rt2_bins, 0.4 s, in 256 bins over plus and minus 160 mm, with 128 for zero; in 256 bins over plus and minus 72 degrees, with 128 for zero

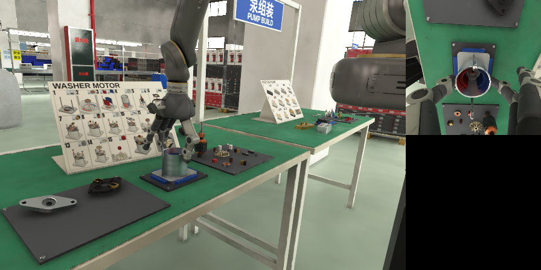R 558 -3 79, 2 0 -100, 95 -32 2, 71, tips 0 -49 176, 30 101 174, 0 45 178, -30 95 176. Base. Camera 184 688 328, 37 -90 -24, -92 -39 5

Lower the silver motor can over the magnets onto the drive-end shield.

0 128 129 126 128 128 128 161 128 123 129 128 128 128 128 135 131 128 128 128 128 128 128
